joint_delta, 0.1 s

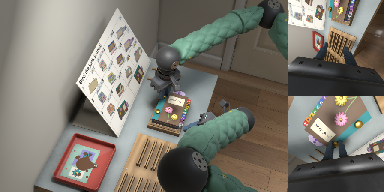R joints 99 42 -92 108 -83 92 88, 738 -136 61, 0 0 -100, 37 93 0, 17. L joints 137 23 -118 141 73 -78 37, 550 25 132, 70 12 -71, -70 -12 -71, 50. Torso joints 447. Base. Camera 276 971 1524, 28 -56 -78, -88 -48 3

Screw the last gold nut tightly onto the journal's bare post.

R511500485499507490754483 L500500500500501500499500
